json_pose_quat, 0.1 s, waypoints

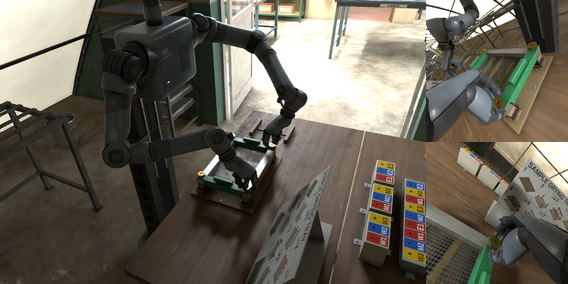R 463 -147 99, 1 0 -100, 99 -10 1, 27, tips 17 26 123, 26 70 124, 6 68 124, -13 42 57. L 464 149 101, 0 1 -100, 48 88 1, 28, tips 17 -24 123, 26 -69 125, 6 -68 125, -13 -42 56. Base. Camera 796 -931 893, -41 71 -57, 88 46 -6
{"right": {"position": [0.463, -0.147, 0.099], "rotation": [0.004, 0.742, 0.670, 0.001], "gripper": 0.027, "thumb": [0.017, 0.026, 0.123], "index": [0.026, 0.070, 0.124], "middle": [0.006, 0.068, 0.124], "ring": [-0.013, 0.042, 0.057]}, "left": {"position": [0.464, 0.149, 0.101], "rotation": [0.002, -0.249, -0.969, -0.003], "gripper": 0.028, "thumb": [0.017, -0.024, 0.123], "index": [0.026, -0.069, 0.125], "middle": [0.006, -0.068, 0.125], "ring": [-0.013, -0.042, 0.056]}, "base": [0.000, 0.000, 0.000]}

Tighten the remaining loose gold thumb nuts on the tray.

{"right": {"position": [0.464, -0.147, 0.099], "rotation": [0.004, 0.687, 0.727, 0.001], "index": [0.025, 0.071, 0.124], "ring": [-0.013, 0.041, 0.057]}, "left": {"rotation": [0.002, -0.176, -0.984, -0.003], "gripper": 0.029, "thumb": [0.017, -0.023, 0.123], "index": [0.025, -0.070, 0.125], "middle": [0.006, -0.069, 0.125], "ring": [-0.013, -0.042, 0.058]}}
